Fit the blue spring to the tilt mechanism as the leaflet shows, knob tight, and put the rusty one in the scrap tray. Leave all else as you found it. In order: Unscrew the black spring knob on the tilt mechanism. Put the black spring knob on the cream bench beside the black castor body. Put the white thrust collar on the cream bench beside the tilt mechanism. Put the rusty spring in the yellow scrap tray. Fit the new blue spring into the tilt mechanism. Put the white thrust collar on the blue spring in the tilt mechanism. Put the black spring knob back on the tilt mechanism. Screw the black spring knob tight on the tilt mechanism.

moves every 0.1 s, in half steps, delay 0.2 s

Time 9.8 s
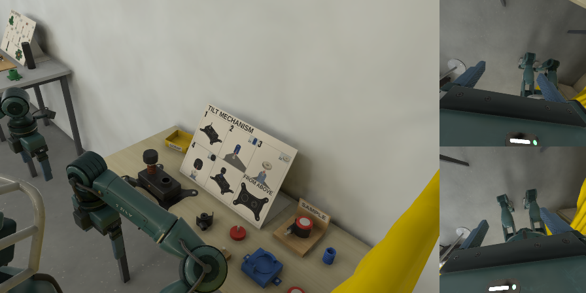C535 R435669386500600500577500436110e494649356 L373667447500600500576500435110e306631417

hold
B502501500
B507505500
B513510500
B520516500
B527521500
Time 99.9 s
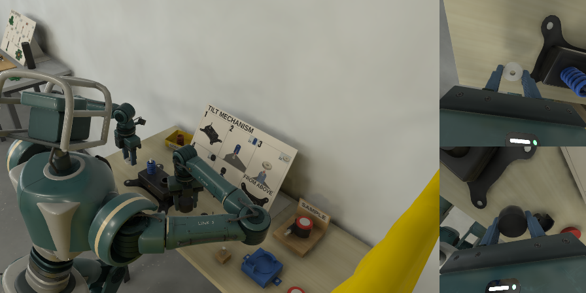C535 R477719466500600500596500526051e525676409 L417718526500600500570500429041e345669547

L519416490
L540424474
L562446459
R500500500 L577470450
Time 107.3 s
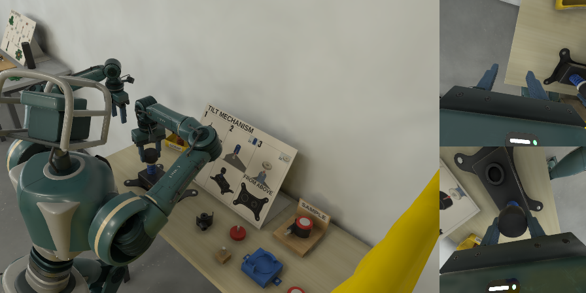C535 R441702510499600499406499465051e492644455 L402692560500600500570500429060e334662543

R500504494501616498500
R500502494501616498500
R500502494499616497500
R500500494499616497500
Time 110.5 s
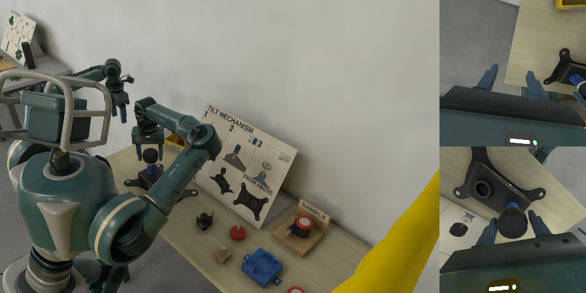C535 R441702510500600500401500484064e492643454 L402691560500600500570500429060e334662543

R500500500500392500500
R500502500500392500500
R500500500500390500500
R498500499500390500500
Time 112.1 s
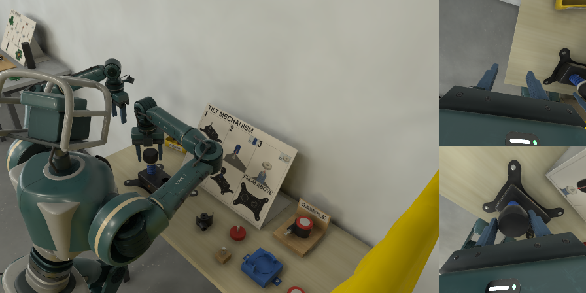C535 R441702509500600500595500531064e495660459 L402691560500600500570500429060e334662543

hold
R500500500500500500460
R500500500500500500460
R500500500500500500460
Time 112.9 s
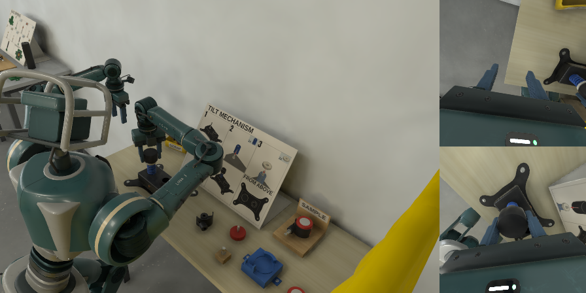C535 R441702510500600500592500539052e495660459 L402691560500600500570500429060e334662543

R496500499500612500500
R496500499500618500500
R498500499500616500500
R499500497500616500500
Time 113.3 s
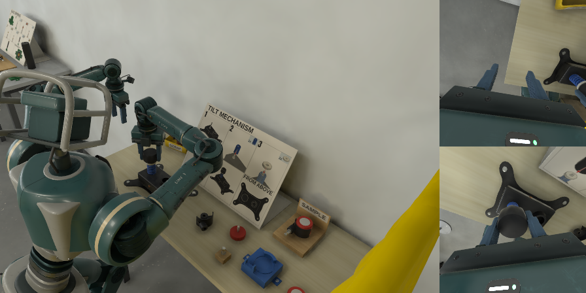C535 R441703510500600500595500469052e495657458 L402691560500600500570500429060e334662543

R499500497500616500500
R499500497500616500500e498478495
R499500497500616500500
R499500497500616500500
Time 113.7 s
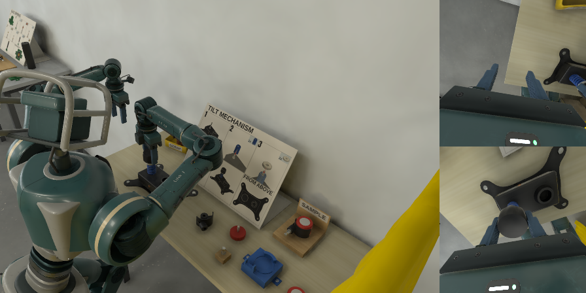C535 R441703510500600500541500409052e494653457 L402691560500600500570500429060e334662543

R499500497500616500500
R499500497500616500500
R500500496500616500500e495472492
R500500496500616500500
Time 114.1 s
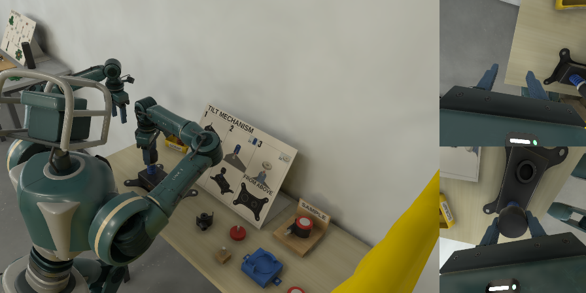C535 R441703510500600499469499405052e494651457 L402692560500600500570500429060e334662543

R500500496501616498500
R500500496501614498500
R500500496501614498500
R500500496501616498500
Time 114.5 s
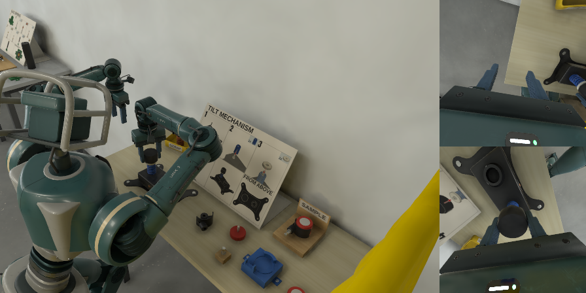C535 R441703510500600500405499469052e492644455 L402692560500600500570500429060e334662543

R500500496501616498500
R500500496501616498500e485464490
R500500496500614500500
R498500495500614500500
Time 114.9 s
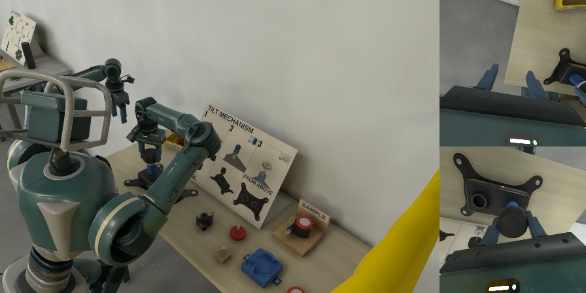C535 R441703510500600500414500551052e490639453 L402691560500600500570500429060e334662543

R498500495500616500500
R498500495500614500500
R498498495500616500500
R497498497500616500500
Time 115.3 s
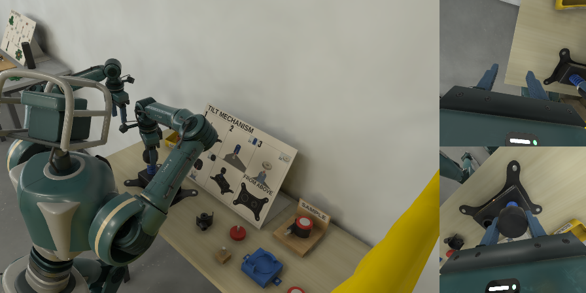C535 R441703510500600500479500598052e486633452 L402692560500600500570500429060e334662543

R497498497500616500500e466462489
R499498497500606500500
R499498497500568500500
R499498497500528500500
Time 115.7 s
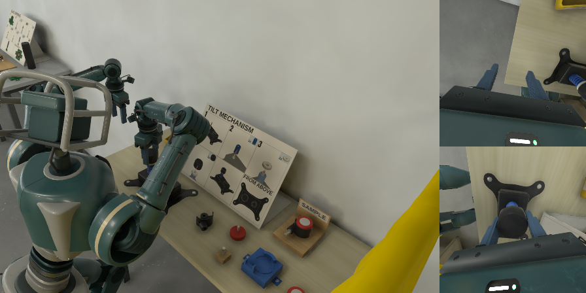C535 R441703510500600500557500582052e480626450 L402692560500600500570500429060e334662543

hold
hold
R499498497500500500515
R499498497500500500511
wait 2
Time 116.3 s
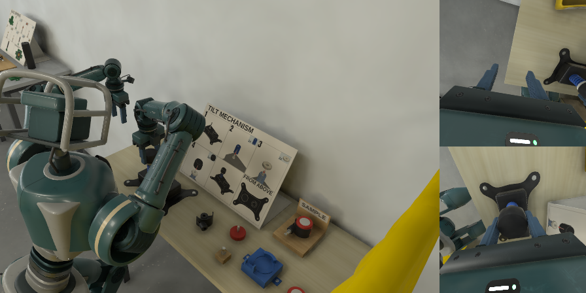C535 R441703510500600500567500574052e479625449 L402691560500600500570500429060e334662543

hold
hold
hold
hold
R500500500500492500500
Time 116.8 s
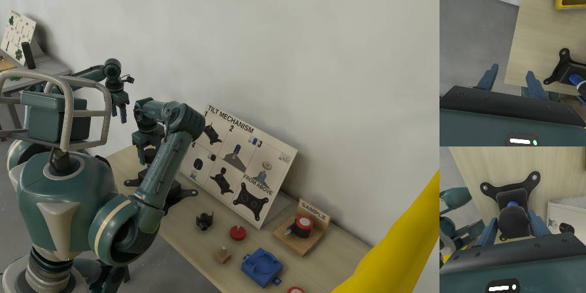C535 R441703509500600500567500574063e479624449 L402691560500600500570500429060e334662543

R500500500500452500500
R500502500500410500500
R500502500500390500500
R500500500500388500500
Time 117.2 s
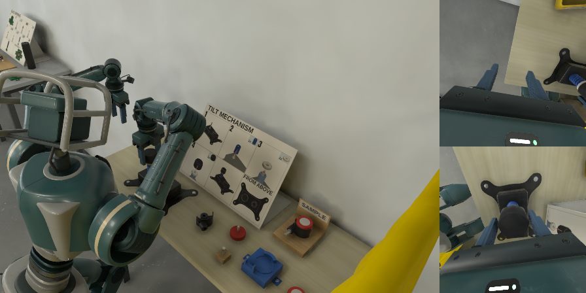C535 R441703509500600500556500583063e480626450 L402691560500600500570500429060e334662543

R500500500498386499500
R500500500500384500500
R500500500500386500500
R500500500500386500500
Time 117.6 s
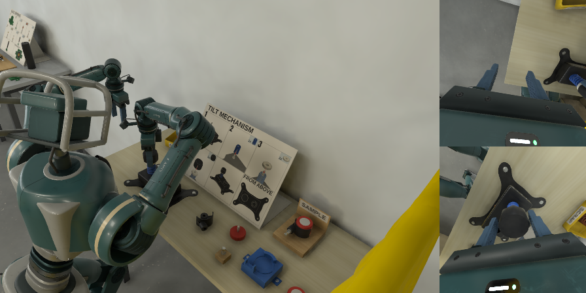C535 R441703509500600500478500598063e486632452 L402691560500600500570500429060e334662543

R499502502500386500500
R499502502500386500500
R500500500500386500500
R500500500500386500500
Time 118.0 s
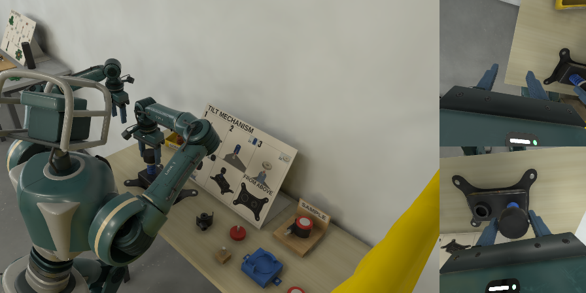C535 R441703510500600500408500540063e491641454 L402691560500600500570500429060e334662543

R500500500500386500500
R500500500500386500500e507518505
R500500500500386500500
R498500499500384500500
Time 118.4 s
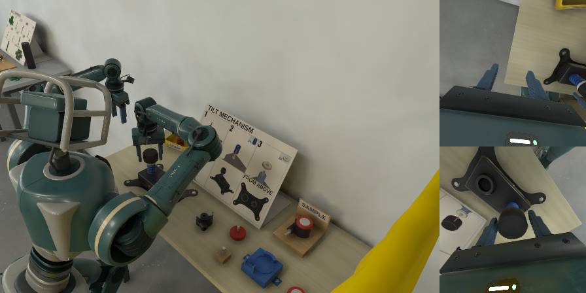C535 R441703510500600500409500459063e493646455 L402691560500600500570500429060e334662543

R500502500500386500500
R500500500500386500500
R500500500500386500500
R500500500500386500500
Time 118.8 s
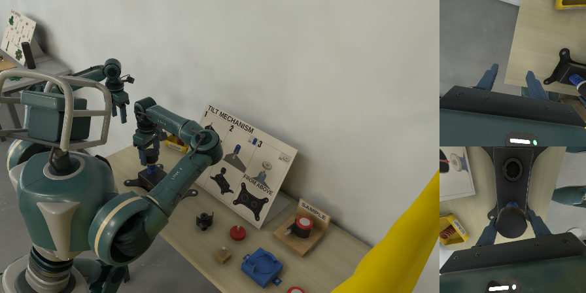C535 R441703510500600500469500405063e494651457 L402691560500600500570500429060e334662543

R498500499500384500500
R500500500500386500500
R500500500500386500500
R500500500500384500500
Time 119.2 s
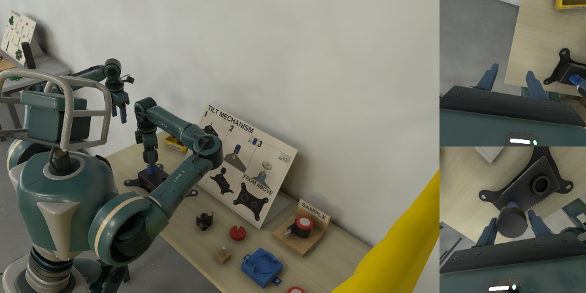C535 R441703510500600500550500413063e495655457 L402691560500600500570500429060e334662543

R498500499498386499500
R500502500499386497500
R500500500500386500500
R500500500500394500500
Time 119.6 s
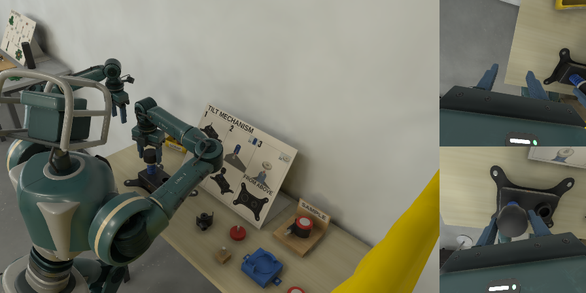C535 R441703509500600500598500479063e495659458 L402691560500600500570500429060e334662543

R500500500500432500500
R500500500500472500500
hold
R500500500500500500460
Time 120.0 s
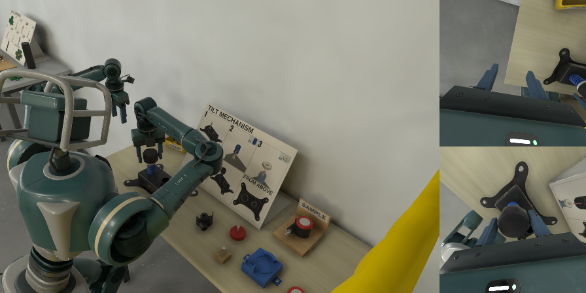C535 R441703509500600500592500539063e495660459 L402691560500600500570500429060e334662543

R500500500500502500460
R500500500500502500460
R496500499500500500460
R496500499500508500490
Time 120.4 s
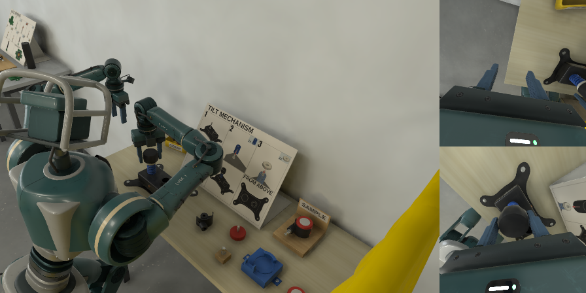C535 R441703510500600500592500539055e495660459 L402691560500600500570500429060e334662543

R496500499500546500490
R496500499500588500490e500484496
R496500499500610500500
R496500499500616500500
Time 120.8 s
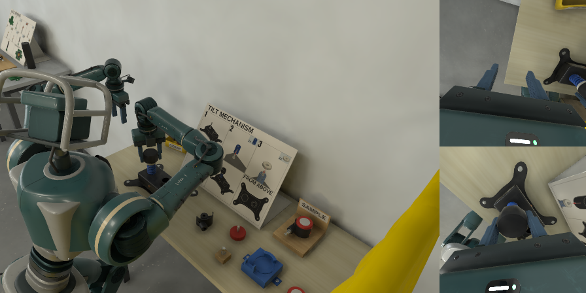C535 R441703510500600500598500518054e495659458 L402691560500600500570500429060e334662543

R498500499500618500500
R498500499500616500500
R499500497500616500500
R499500497502614501500e500478494
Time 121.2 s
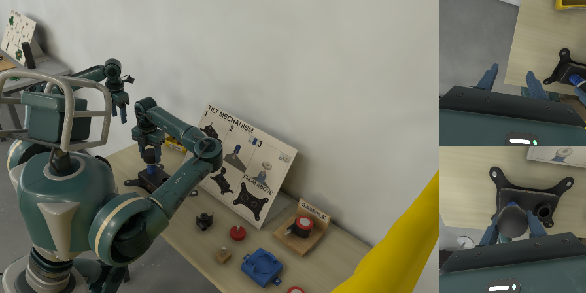C535 R441703510500600500580500439054e494656458 L402691560500600500570500429060e334662543

R499500497500616500500
R499500497500616500500
R499500497502616501500
R499500497500614500500
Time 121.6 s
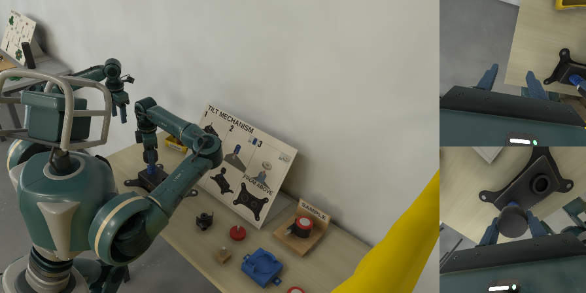C535 R441703510500600499508499400054e494652457 L402691560500600500570500429060e334662543

R500500496500614500500e496474492
R500500496501616498500
R500500496501616498500
R500500496501614498500
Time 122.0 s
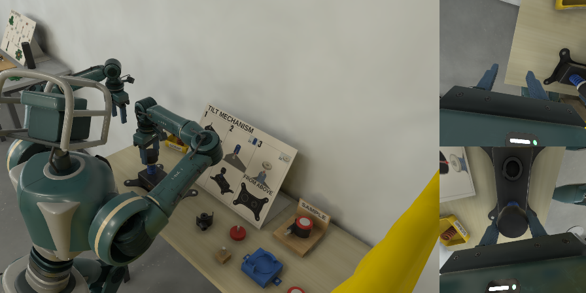C535 R441703510500600500431499427054e493647456 L402692560500600500570500429060e334662543

R500500496501614498500
R500500496501614498500
R500500496500616500500e486466491
R498500495500616500500
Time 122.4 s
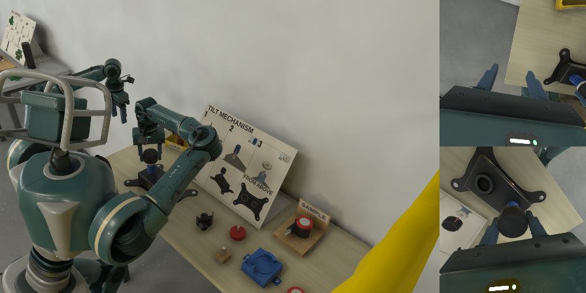C535 R441703510499600500400499502054e492643455 L402692560500600500570500429060e334662543

R498500495500616500500
R498500495500614500500
R498500495500614500500
R498500495500616500500
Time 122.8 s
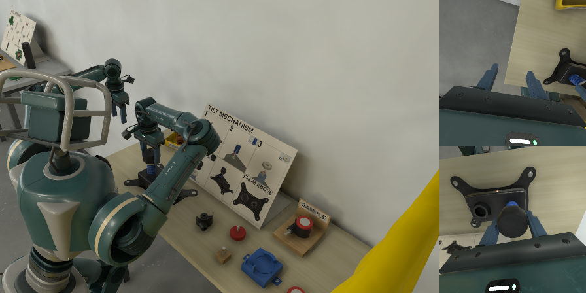C535 R441703510500600500435500576054e489636453 L402692560500600500570500429060e334662543

R498500495500614500500
R497500497500614500500
R497500497500614500500e467462490
R497500497500608500500
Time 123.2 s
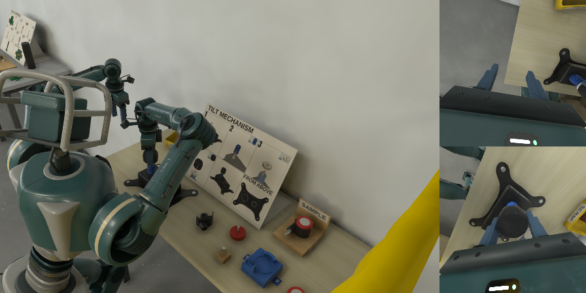C535 R441703510500600500502500600054e486632452 L402691560500600500570500429060e334662543

R499498497500570500500 L500500500
hold
R499498497500504500500
hold
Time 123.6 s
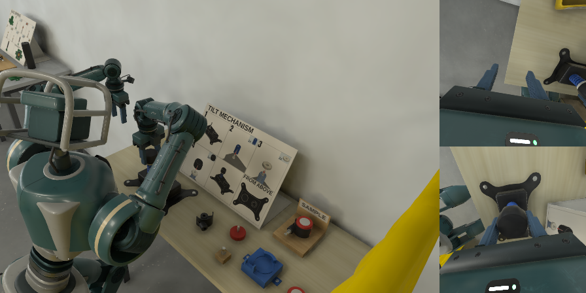C535 R441703510500600500567500575054e480625450 L402691560500600500570500429060e334662543

R499498497500500500514
R499498497500500500509
hold
hold
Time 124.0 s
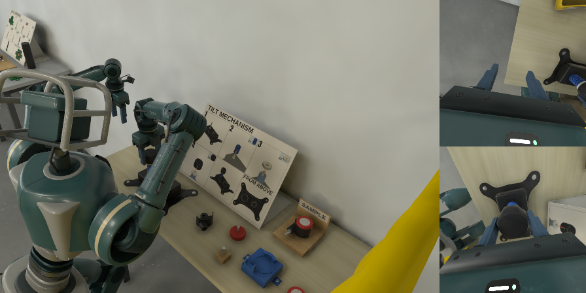C535 R441703509500600500568500573062e480625450 L402691560500600500570500429060e334662543

R499500502500492500500
R500500500500456500500
R500502500500416500500
R500502500500396500500
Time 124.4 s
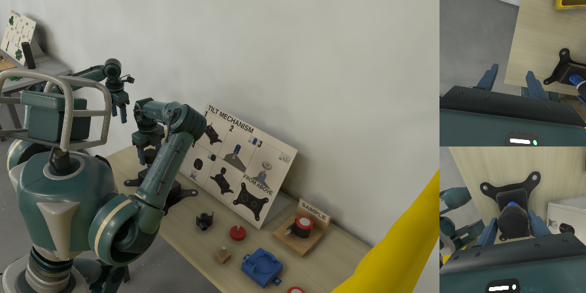C535 R441703510500600500558500581063e481626450 L402691560500600500570500429060e334662543

R500500500500394500500
R500500500500392500500
R500500500500392500500
R500500500500394500500
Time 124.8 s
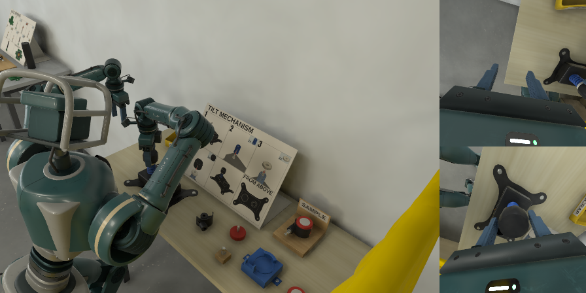C535 R441703509500600500486500599063e486632452 L402691560500600500570500429060e334662543

R500500500500394500500
R500502500501394498500
R500502500501392498500
R498500499500392500500
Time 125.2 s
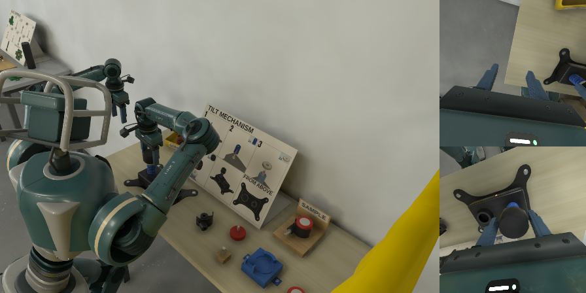C535 R441703509500600500426500568063e489637453 L402691560500600500570500429060e334662543

R500500500498392499500
R500500500498394499500
R499500502500394500500
R499500502500394500500
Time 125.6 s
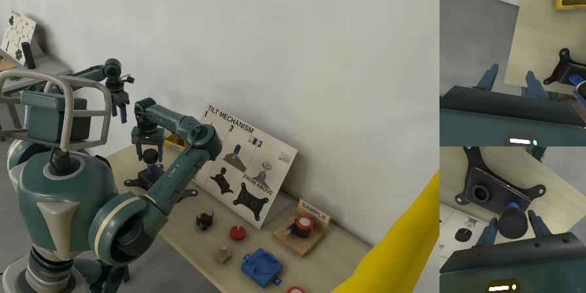C535 R441703509500600499401500486063e492644455 L402691560500600500570500429060e334662543

R500502500500392500500
R500500500500392500500
R500500500500392500500
R498500499500392500500
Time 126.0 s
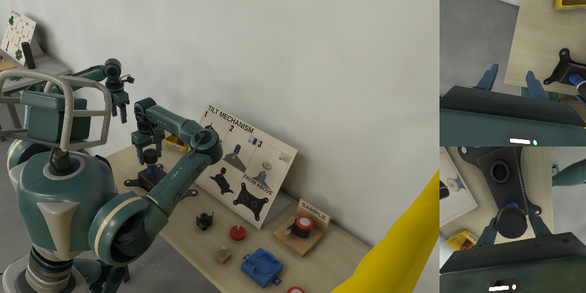C535 R441703510500600500440500420063e494649456 L402691560500600500570500429060e334662543

R498500499500392500500e504512501
R500500500500394500500
R500500500498394499500
R500502500498394499500
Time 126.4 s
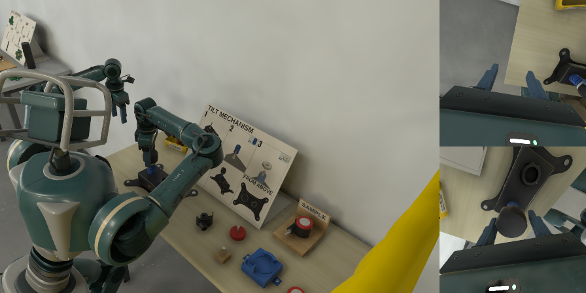C535 R440703510500600500514500401063e494653457 L402691560500600500570500429060e334662543

R500502500500392500500
R500500500500392500500
R500500500500392500500
R498500499500394500500
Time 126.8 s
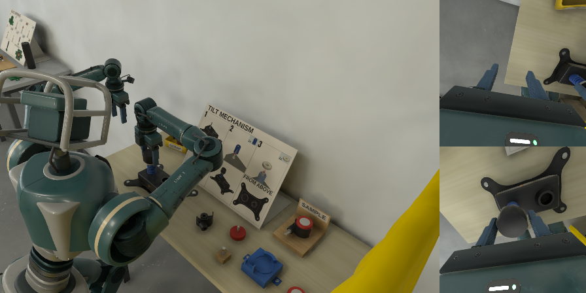C535 R441703510500600500579500439063e495656458 L402691560500600500570500429060e334662543

R500500500500392500500
R500500500500392500500
R500500500500400500500
R500500500500436500500
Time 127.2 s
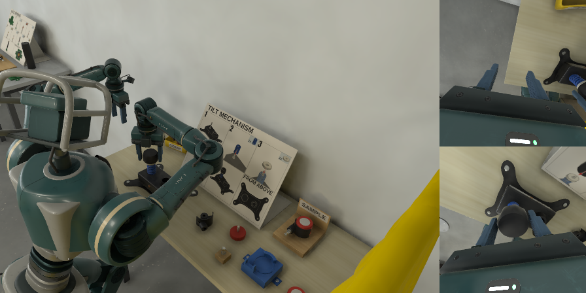C535 R441703510500600500600500503063e495659458 L402691560500600500570500429060e334662543

R500500500500476500500
hold
R500500500500500500460
R500500500500500500460
